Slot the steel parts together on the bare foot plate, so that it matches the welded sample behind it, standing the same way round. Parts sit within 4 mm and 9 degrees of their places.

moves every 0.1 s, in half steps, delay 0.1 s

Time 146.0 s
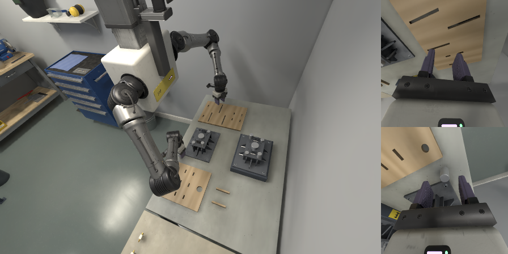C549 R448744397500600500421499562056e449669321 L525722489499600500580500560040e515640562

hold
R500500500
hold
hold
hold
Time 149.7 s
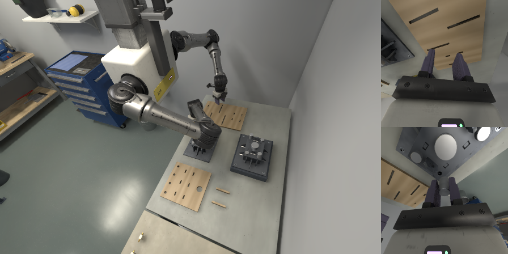C549 R484726440500600499418499443021e498650365 L525722489499600500580500560040e515640562

R507532509
R500520500
hold
hold
hold
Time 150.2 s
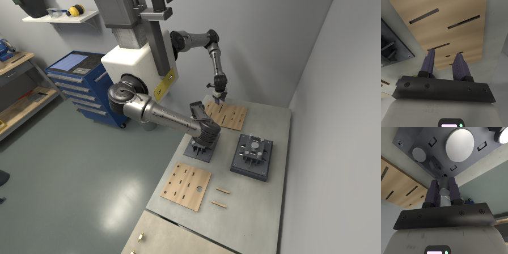C549 R484731441500600500420500441021e497652367 L525722489499600500580500560040e515640562

hold
R500504500500498500500
R500512500
R500516500
R500516500
R500514500
R500510500
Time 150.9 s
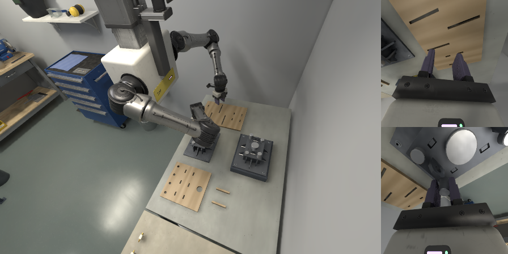C549 R484734441500600499420500440021e496654368 L525722489499600500580500560040e515640562

hold
hold
R500500500
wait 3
R500500500500500500519
hold
hold
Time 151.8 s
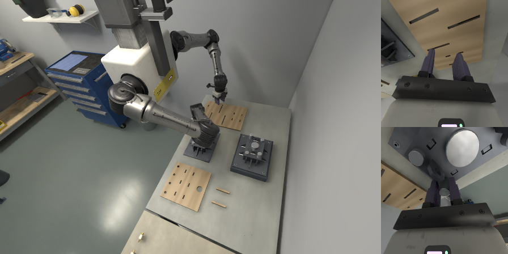C549 R484735441500600500420500440021e496654368 L525722489499600500580500560040e515640562

hold
hold
hold
R500492500
R500476500
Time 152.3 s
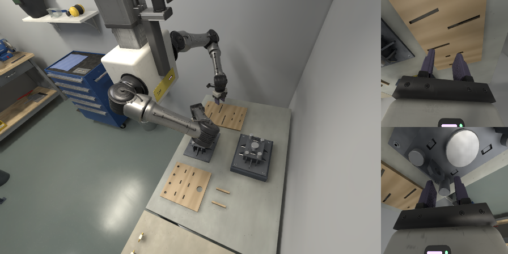C549 R484735441500600500420500440040e496654368 L525722489499600500580500560040e515640562

R498454488
R497434469
R493438444
R489464417e496456422
R486486399
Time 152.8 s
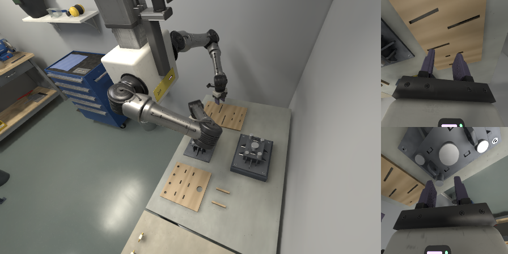C549 R483722430500600500420500440040e497645356 L525722489499600500580500560040e515640562

R485494392
R484496394
R486496395e448480397
R486496395e428490389
R484496394e408498388
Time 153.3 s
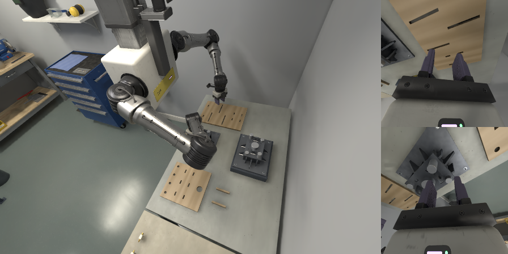C549 R479720402500600500420500440040e485638329 L525722489499600500580500560040e515640562

R484496394e396496390
R484496394500500500500e394488404
R486498399e399480419
R488502409e403482434
R491508430e426488456
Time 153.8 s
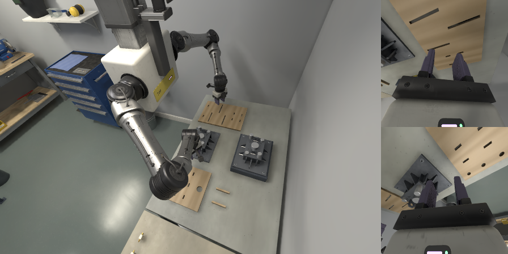C549 R475720375500600500420500440040e458635305 L525722489499600500580500560040e515640562

R494514459
R499514482
R499508494
hold
hold
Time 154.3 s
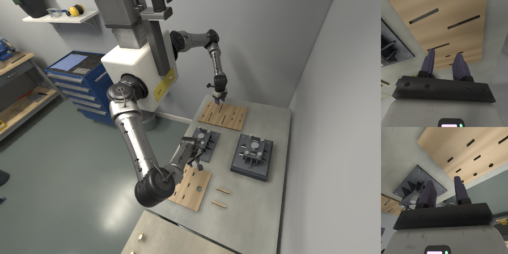C549 R474722369500600500420500440040e453634302 L524722489499600500580500560040e515640562

hold
hold
hold
R502500502
hold
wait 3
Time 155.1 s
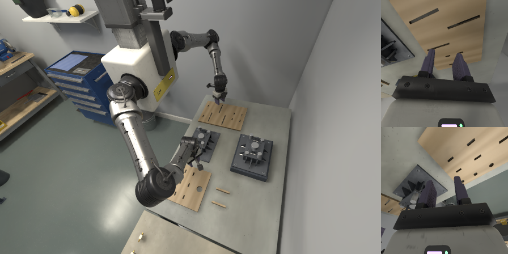C549 R474722370500600500420500440040e453635302 L525722489499600500580500560040e515640562

hold
hold
hold
hold
hold
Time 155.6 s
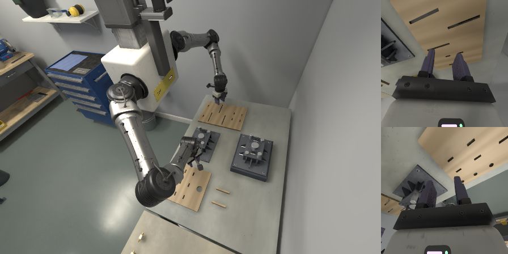C549 R474722369500600500420500440040e453635302 L525722489499600500580500560040e515640562

hold
hold
hold
hold
hold
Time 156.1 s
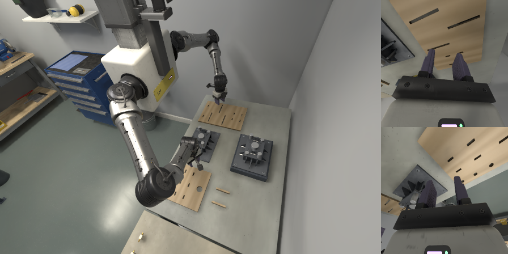C549 R474722369500600500420500440040e453635302 L525722489499600500580500560040e515640562

done
